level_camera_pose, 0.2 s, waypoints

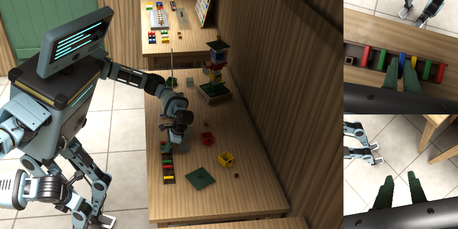R -348 993 749, 20 90 40, 89 1 -46, 27. L -40 1132 1184, -41 91 -5, -10 1 99, 11. Base. Camera 1968, -1 61 79, 100 1 0
R413748437520590540589501454027 L490783546459591495490501599011 B500500500

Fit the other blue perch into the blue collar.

L490780551460591489475500597000
